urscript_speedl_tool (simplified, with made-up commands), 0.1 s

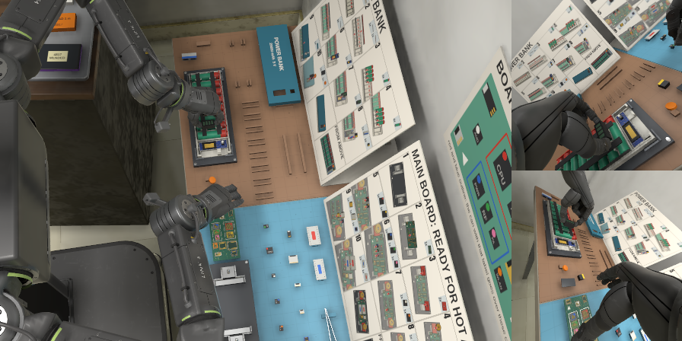R -74 1204 438, 0 100 0, 65 0 76, 81, tips 13 -10 103, 18 89 104, 3 90 105, -10 90 102, -24 88 86. L -91 1217 648, 2 100 1, -99 3 -16, 14, tips 13 -20 104, 13 -57 105, 5 -38 52, -9 -35 47, -18 -35 43. Base. Camera 2140, 1 92 40, 100 -1 0

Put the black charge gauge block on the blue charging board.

right: speedl(in_tool([0.000, 0.000, 0.000, 0.00, 0.00, 0.00]), a=5)
right: rq_move(0)
right: set_thumb([0.000, 0.000, 0.000])
right: set_index([0.000, 0.000, 0.000])
right: set_middle([0.000, 0.000, 0.000])
right: set_ring([0.000, 0.000, 0.000])
right: set_little([0.000, 0.000, 0.000])
left: speedl(in_tool([0.036, 0.010, 0.039, 0.04, -0.01, 0.03]), a=5)
left: rq_move(254)
left: set_thumb([0.000, 0.000, 0.000])
left: set_index([0.000, 0.000, 0.000])
left: set_middle([0.000, 0.000, 0.000])
left: set_ring([0.000, 0.000, 0.000])
left: set_little([0.000, 0.000, 0.000])
set_base([0.000, 0.000, 0.00])
